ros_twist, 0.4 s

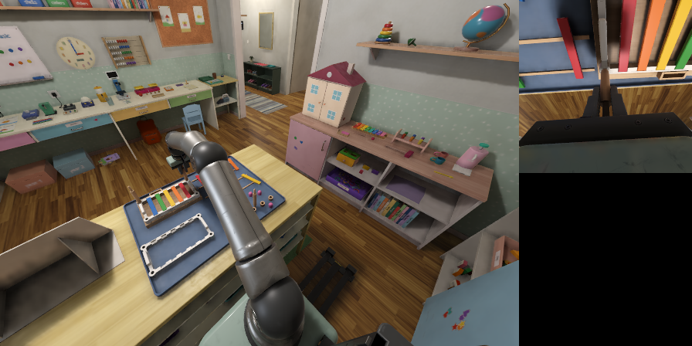R 784 -78 121, 28 0 -96, 0 100 0, 16. Base. Camera -6 94 733, 55 -50 -67, -67 -74 0

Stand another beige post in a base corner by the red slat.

twist: {linear: {x: 0.000, y: 0.000, z: -0.021}, angular: {x: 0.00, y: 0.00, z: 0.00}}
gripper: {position: 0.000}
cmd_vel: {linear: {x: 0.000, y: 0.000}, angular: {z: 0.000}}
